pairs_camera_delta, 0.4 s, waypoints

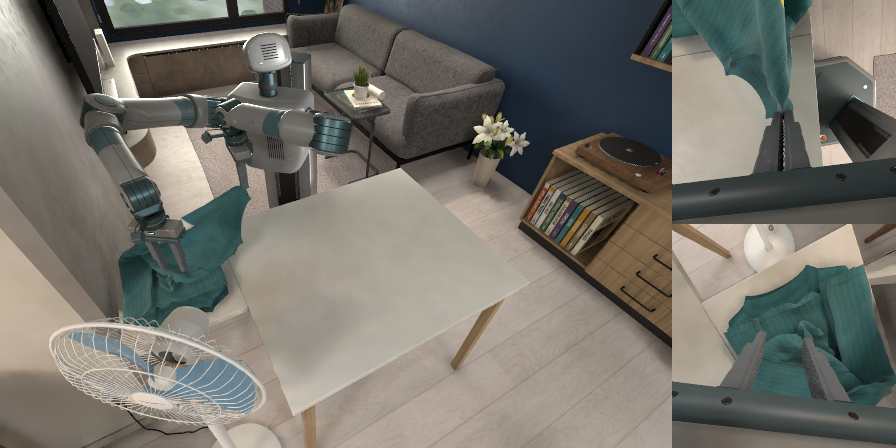R -472 120 1011, -1 74 67, -100 -7 7, 50. L -316 -137 1197, -4 72 69, -48 -62 62, 3. Base. Camera 968, 3 -72 -70

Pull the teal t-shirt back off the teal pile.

R: position x=+74 y=+17 z=+41 rotation rx=+2.2 ry=-21.6 rz=-16.3 | L: position x=+0 y=+0 z=+0 grip=-1 | base forward=+0 left=+0 turn_left=+0.0
